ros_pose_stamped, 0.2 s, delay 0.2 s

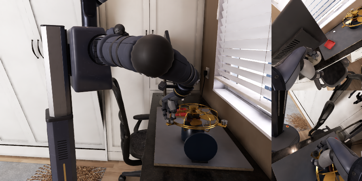R 332 -287 144, 0 0 -100, 3 100 0, 18, tips 15 23 124, 15 70 125, 7 43 73, -10 40 63, -22 39 58. L 421 239 360, -1 1 -100, -87 50 1, 56, tips 15 -11 124, 23 -83 125, 7 -82 125, -10 -40 66, -21 -39 60. Base. Camera -117 -932 454, 41 89 -23, 91 -42 -2
right_pose: {position: {x: 0.3325, y: -0.2869, z: 0.1442}, orientation: {x: 0.017, y: 1.000, z: -0.001, w: 0.000}}
right_gripper: {position: 0.0183}
right_thumb: {thumb_x: 0.0152, thumb_y: 0.0234, thumb_z: 0.1240}
right_index: {index_x: 0.0154, index_y: 0.0703, index_z: 0.1254}
right_middle: {middle_x: 0.0066, middle_y: 0.0431, middle_z: 0.0728}
right_ring: {ring_x: -0.0101, ring_y: 0.0401, ring_z: 0.0630}
right_little: {little_x: -0.0218, little_y: 0.0393, little_z: 0.0578}
left_pose: {position: {x: 0.4212, y: 0.2388, z: 0.3601}, orientation: {x: 0.501, y: -0.865, z: -0.006, w: 0.001}}
left_gripper: {position: 0.0560}
left_thumb: {thumb_x: 0.0153, thumb_y: -0.0114, thumb_z: 0.1243}
left_index: {index_x: 0.0234, index_y: -0.0825, index_z: 0.1254}
left_middle: {middle_x: 0.0068, middle_y: -0.0824, middle_z: 0.1250}
left_ring: {ring_x: -0.0097, ring_y: -0.0402, ring_z: 0.0661}
left_little: {little_x: -0.0212, little_y: -0.0392, little_z: 0.0597}
base: {forward: 0.0000, left: 0.0000, turn_left: 0.000}

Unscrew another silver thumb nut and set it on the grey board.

right_pose: {position: {x: 0.3326, y: -0.2854, z: 0.1447}, orientation: {x: 0.324, y: 0.946, z: 0.001, w: 0.001}}
right_gripper: {position: 0.0184}
right_thumb: {thumb_x: 0.0156, thumb_y: 0.0233, thumb_z: 0.1240}
right_index: {index_x: 0.0154, index_y: 0.0705, index_z: 0.1253}
right_middle: {middle_x: 0.0066, middle_y: 0.0431, middle_z: 0.0738}
right_ring: {ring_x: -0.0102, ring_y: 0.0401, ring_z: 0.0650}
right_little: {little_x: -0.0208, little_y: 0.0393, little_z: 0.0598}
left_pose: {position: {x: 0.4214, y: 0.2392, z: 0.3599}, orientation: {x: 0.501, y: -0.865, z: -0.006, w: 0.001}}
left_gripper: {position: 0.0564}
left_thumb: {thumb_x: 0.0155, thumb_y: -0.0118, thumb_z: 0.1243}
left_index: {index_x: 0.0234, index_y: -0.0827, index_z: 0.1254}
left_middle: {middle_x: 0.0068, middle_y: -0.0826, middle_z: 0.1251}
left_ring: {ring_x: -0.0097, ring_y: -0.0402, ring_z: 0.0667}
left_little: {little_x: -0.0206, little_y: -0.0388, little_z: 0.0599}
